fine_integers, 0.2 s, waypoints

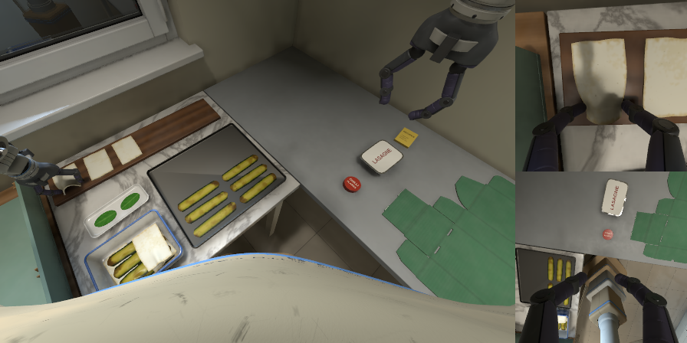R 380 -269 389, 0 0 -100, -69 -73 0, 41, tips 0 -29 146, 0 28 147. L 384 652 30, 14 11 -98, 63 -78 0, 52, tips 0 39 146, 0 -30 145. Base. Head 0 60. Camera 83 1 658, 50 0 -87, 0 -100 0
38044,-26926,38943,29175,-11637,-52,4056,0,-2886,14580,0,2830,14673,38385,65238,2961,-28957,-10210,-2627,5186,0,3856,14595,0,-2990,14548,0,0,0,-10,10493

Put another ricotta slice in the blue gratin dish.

38034,-26911,38955,29175,-11637,-50,4094,0,-2895,14578,0,2866,14664,38326,65274,2861,-28958,-10218,-2623,3174,0,2751,14439,0,-1854,14344,2,-2,-2,-13,10469
